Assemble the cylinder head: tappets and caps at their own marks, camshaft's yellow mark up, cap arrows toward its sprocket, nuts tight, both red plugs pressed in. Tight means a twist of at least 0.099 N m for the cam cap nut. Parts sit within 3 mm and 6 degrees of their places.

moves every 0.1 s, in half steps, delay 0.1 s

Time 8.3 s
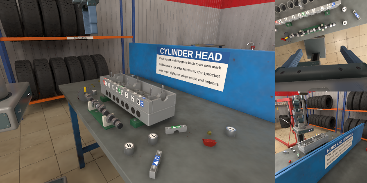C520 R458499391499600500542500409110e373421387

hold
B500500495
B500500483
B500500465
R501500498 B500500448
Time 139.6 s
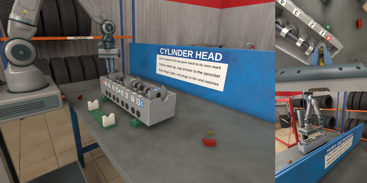C520 R459550467500600500408500540012e403427443

R498504502502532500500
hold
hold
R500504502500500500510
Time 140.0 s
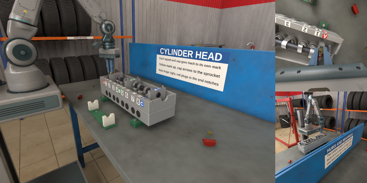C520 R459550467501600500415500553012e403427444

R500504502500500500507
hold
R500500500
R500498498500492500500
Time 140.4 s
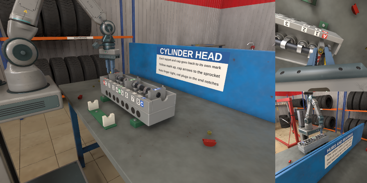C520 R459550467500600500415500553019e403427444

R502492498500452500500
R502488498500408500500
R502488498500384500500
R500494498500378500500
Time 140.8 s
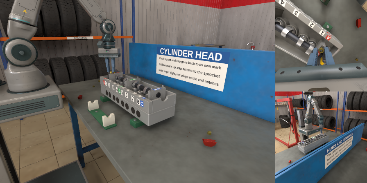C520 R460548467500600500401500490019e403426441

R500498500498378500500
R500500500498378500500
R500498500500378500500
R500500500500380500500
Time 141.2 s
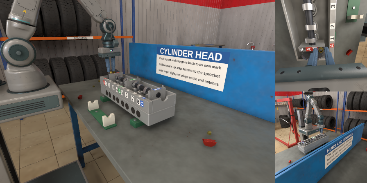C520 R459548467500600500436500424019e405426438

R500500500498380500500
R500500500498378500500
R500500500500378500500e513500476
R500500498500378500500
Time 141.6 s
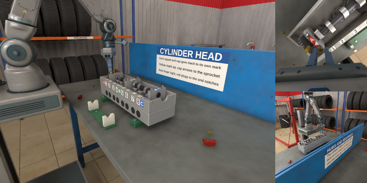C520 R459548467500600500517500401019e407426434

R500500498498380500500
R500500502498380500500
R500500502500378500500
R500500498500378500500
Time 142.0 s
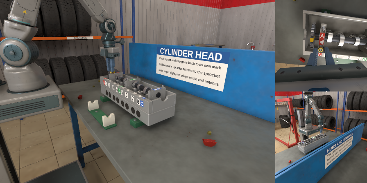C520 R460548467500600500586500450019e409427430

R500500498498378500500
R500500500498380500500
R500500500500380500500
R500500500500378500500
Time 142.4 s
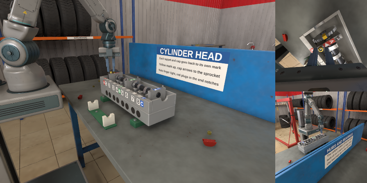C520 R460548467500600500594500533019e411427426

R500502500498378500500e518506471
R500506502498380500500
R500510500500380500500
R498512502500386500481
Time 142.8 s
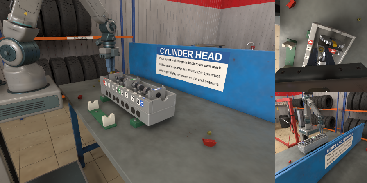C520 R459549467500600499535501594019e416429421

R498508502500426500500
R498504500500472500500
hold
R498504500500510500500
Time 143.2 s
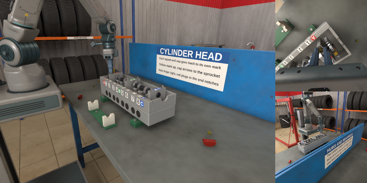C520 R459550467501600500502500600012e418430418

R498504500500550500500
R498504500502594500500
R498504500502618500500
R498504500502624500500
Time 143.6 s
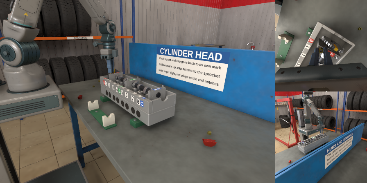C520 R459550467501600500553500585012e415429422

R498504500502626502500
R498504500502626502500
R500504502502624502500
R500504502500624500500
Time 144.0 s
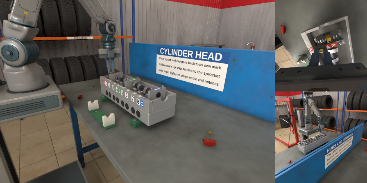C520 R459550467500600500599500514012e412428428

R500504502502626500500
R500504502502626500500
R500504502502624500500
R500504502502624500500
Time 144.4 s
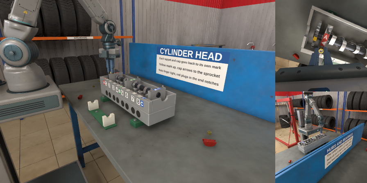C520 R459550467500600499567500426012e409427433

R500504500502626500500
R502504500502626500500
R502504500502624500500
R502504500502624500500
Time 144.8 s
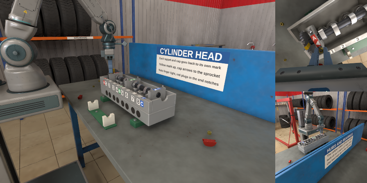C520 R459550467500600500497500400012e407427437

R502504500502626500500
R502504500502626500500
R500504500502626500500
R500504500502624500500e493500513
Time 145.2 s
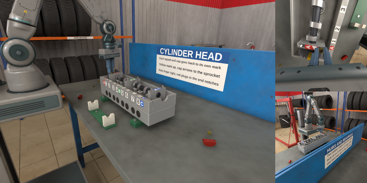C520 R459550467500600500415500448012e405427441

R500504500502624500500
R500504498502626500500
R500504498502626500500
R500504498500616500500
